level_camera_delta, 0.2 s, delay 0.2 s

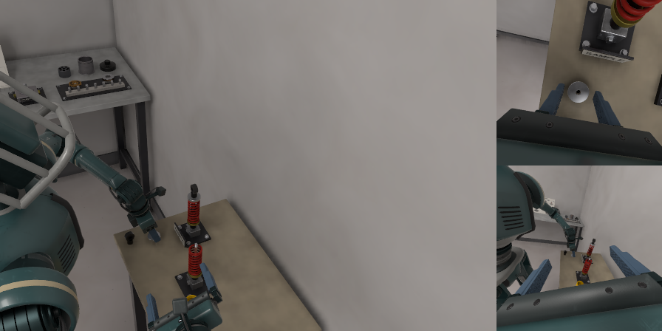R -67 747 533, -30 19 93, 83 -43 36, 110. L -206 1110 997, 27 95 14, 47 -1 -88, 55. Base. Camera 1143, 6 63 78, 100 -10 0

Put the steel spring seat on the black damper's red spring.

L504513502500500500496 B500500500
